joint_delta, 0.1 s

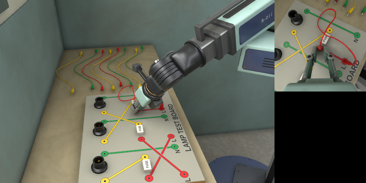R joints -56 70 22 30 -38 -70 97, 433 342 22, 51 -26 -82, -45 -89 0, 21. Torso joints 706. Base. Camera 119 967 528, 38 -76 -53, -90 -44 -2

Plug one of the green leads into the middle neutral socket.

R500517497497511486486500 B500500500
